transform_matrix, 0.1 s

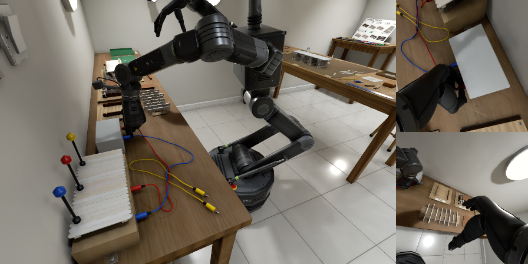R 430 70 322, 0 0 -100, 100 0 0, 96, tips 15 -12 123, 21 106 124, 4 106 125, -13 107 122, -28 104 102. L 615 340 22, 38 -39 -84, 38 -76 53, 0, tips 16 -37 105, 18 -57 108, 6 -45 63, -10 -43 56, -22 -42 52. Base. Camera 395 988 450, -8 -82 -57, -100 8 2
right matrix: 0.000 1.000 -0.001 0.430 1.000 0.000 -0.002 0.070 -0.002 -0.001 -1.000 0.322; gripper: 0.096; thumb: 0.015 -0.012 0.123; index: 0.021 0.106 0.124; middle: 0.004 0.106 0.125; ring: -0.013 0.107 0.122; little: -0.028 0.104 0.102
left matrix: 0.844 0.379 0.379 0.615 0.518 -0.761 -0.392 0.340 0.140 0.527 -0.838 0.022; gripper: 0.000; thumb: 0.016 -0.037 0.105; index: 0.018 -0.057 0.108; middle: 0.006 -0.045 0.063; ring: -0.010 -0.043 0.056; little: -0.022 -0.042 0.052
base: 0.000 0.000 0.000

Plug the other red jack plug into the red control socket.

right matrix: 0.000 1.000 -0.001 0.431 1.000 0.000 -0.002 0.070 -0.002 -0.001 -1.000 0.322
left matrix: 0.844 0.377 0.382 0.625 0.517 -0.761 -0.392 0.344 0.143 0.529 -0.837 0.023; thumb: 0.021 -0.059 0.090; index: 0.024 -0.034 0.092
base: 0.000 0.000 -0.001
